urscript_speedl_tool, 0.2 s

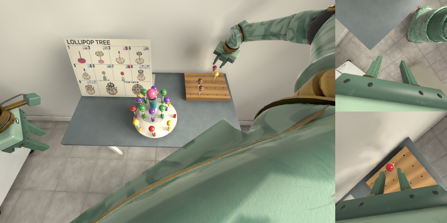R 285 510 611, -7 96 26, 85 19 -48, 32. L -396 405 134, 0 100 0, 57 0 -82, 48. Base. Head -33 60. Camera 638, 0 86 51, 100 0 0

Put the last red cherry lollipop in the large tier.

speedl(in_tool([0.002, -0.001, 0.019, 0.00, 0.00, 0.00]), a=5) # right
rq_move(168) # right
speedl(in_tool([0.000, 0.000, 0.000, 0.00, 0.00, 0.00]), a=5) # left
rq_move(144) # left
set_base([0.000, 0.000, 0.00])
set_head([0.00, 0.00])
